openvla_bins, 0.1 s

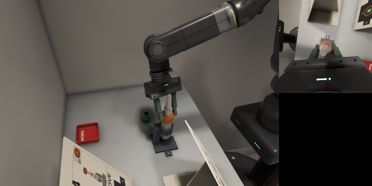R 92 70 694, 19 94 30, -90 29 -33, 43. Camera 652, 0 -76 -65

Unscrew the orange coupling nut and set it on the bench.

128 128 128 128 99 104 77
